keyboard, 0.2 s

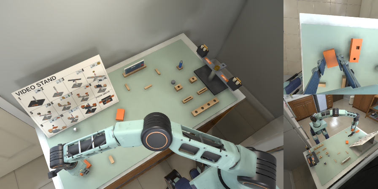R -284 948 111, 0 100 0, -77 0 64, 40. Base. Camera 987, 0 88 47, 100 0 0

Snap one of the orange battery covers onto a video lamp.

> d11 r18 w6 e1 x9
